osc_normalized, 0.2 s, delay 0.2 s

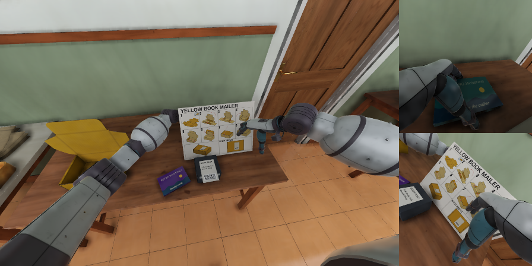R 566 -327 943, 0 0 -100, 91 42 0, 119, tips 21 -14 152, 30 129 154, 6 130 155. L 908 -96 798, -6 -63 -78, -100 7 2, 85, tips 21 14 152, 21 -129 153, 9 -54 93. Base. Head -9 47. Camera 185 -12 1461, 67 -10 -73, -15 -99 0

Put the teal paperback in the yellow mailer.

[0.000, 0.000, 0.000, 0.000, 0.000, 0.000, -1.00, 0.000, 0.000, 0.000, 0.000, 0.000, 0.000, 0.000, 0.000, 0.000, 0.000, 0.000, 0.000, 0.000, 0.000, 0.000, -0.03, 0.001, 0.013, -0.003, 0.001, 0.016, 0.004, 0.000, 0.000, 0.000, 0.000, 0.000, 0.000, 0.000, 0.000]
